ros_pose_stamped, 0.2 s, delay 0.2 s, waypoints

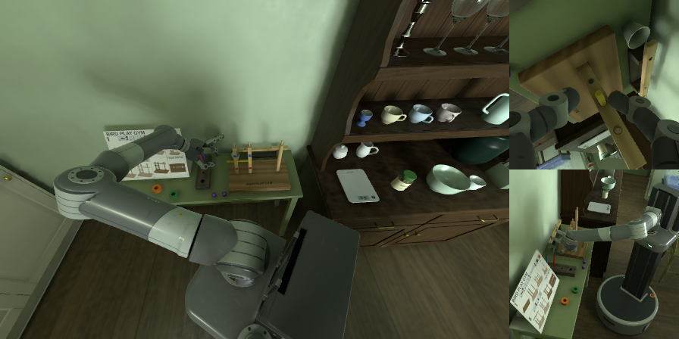R 476 -378 957, -39 -49 -78, 21 -87 44, 31, tips 0 -28 176, 30 120 161, 0 26 178, -30 124 158. Base. Head -62 52. Camera -25 90 1693, 29 -54 -79, -88 -47 0
pose: {position: {x: 0.4763, y: -0.3783, z: 0.9572}, orientation: {x: 0.942, y: 0.052, z: -0.222, w: 0.248}}
gripper: {position: 0.0310}
thumb: {thumb_x: 0.0000, thumb_y: -0.0282, thumb_z: 0.1756}
index: {index_x: 0.0303, index_y: 0.1197, index_z: 0.1613}
middle: {middle_x: 0.0000, middle_y: 0.0262, middle_z: 0.1783}
ring: {ring_x: -0.0303, ring_y: 0.1237, ring_z: 0.1579}
base: {forward: 0.0000, left: 0.0000, turn_left: 0.000}
head: {pan: -1.082, tilt: 0.909}

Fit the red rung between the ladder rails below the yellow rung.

pose: {position: {x: 0.4911, y: -0.3757, z: 0.9622}, orientation: {x: 0.965, y: 0.031, z: -0.164, w: 0.201}}
gripper: {position: 0.0309}
thumb: {thumb_x: 0.0000, thumb_y: -0.0280, thumb_z: 0.1757}
index: {index_x: 0.0303, index_y: 0.1232, index_z: 0.1588}
middle: {middle_x: 0.0000, middle_y: 0.0259, middle_z: 0.1784}
ring: {ring_x: -0.0303, ring_y: 0.1245, ring_z: 0.1568}
base: {forward: -0.0003, left: 0.0000, turn_left: 0.001}
head: {pan: -1.081, tilt: 0.909}
